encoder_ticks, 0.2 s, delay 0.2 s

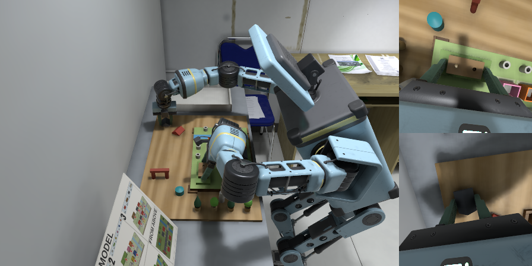R joints 127 23 -105 48 -89 86 -73, 692 -307 28, 3 -20 -98, -99 -12 -1, 41. L joints 133 23 -100 116 74 -82 95, 494 52 59, 38 0 -92, 0 -100 0, 89. Torso joints 332. Base. Camera 473 1008 952, 3 -80 -60, -100 -3 -1
3492,2315,851,2594,1031,3029,1222,41,3561,2311,908,3363,2887,1119,3128,89,332,0,0,2048

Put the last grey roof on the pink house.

3542,2324,854,2632,1048,3078,1246,36,3604,2332,950,3344,2968,1093,3072,89,334,0,0,2048
